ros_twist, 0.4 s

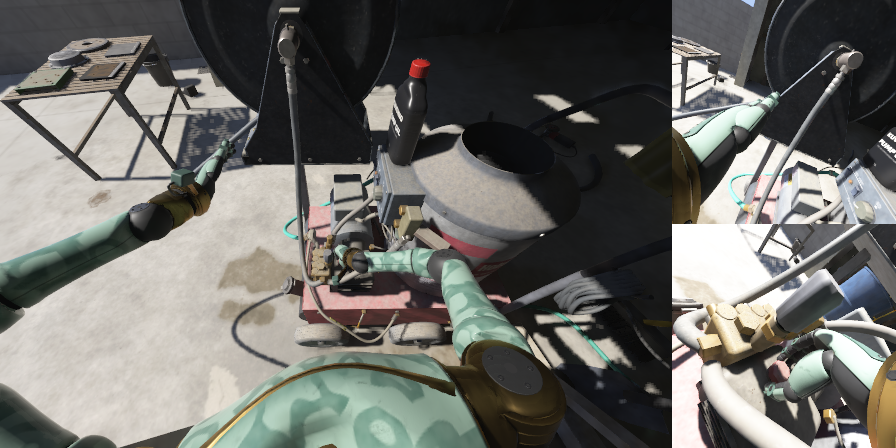R 453 -121 535, 0 -1 -100, 99 16 0, 33, tips 12 17 104, 18 62 106, 3 62 105. L 521 63 932, 25 -91 -34, -97 -26 0, 24, tips 47 -87 62, 22 -120 81, 3 -129 86. Head -14 54. Camera 127 -18 1250, 56 -14 -82, -25 -97 0

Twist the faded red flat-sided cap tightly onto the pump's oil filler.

right_twist: {linear: {x: 0.000, y: -0.002, z: 0.002}, angular: {x: 0.00, y: -0.01, z: 0.77}}
right_gripper: {position: 0.033}
right_thumb: {thumb_x: 0.000, thumb_y: 0.000, thumb_z: 0.000}
right_index: {index_x: 0.000, index_y: 0.000, index_z: 0.000}
right_middle: {middle_x: 0.000, middle_y: 0.000, middle_z: 0.000}
left_twist: {linear: {x: 0.001, y: 0.001, z: -0.001}, angular: {x: 0.00, y: 0.00, z: 0.00}}
left_gripper: {position: 0.024}
left_thumb: {thumb_x: 0.000, thumb_y: 0.000, thumb_z: 0.000}
left_index: {index_x: 0.000, index_y: 0.000, index_z: 0.000}
left_middle: {middle_x: 0.000, middle_y: 0.000, middle_z: 0.000}
head: {pan: 0.00, tilt: 0.00}
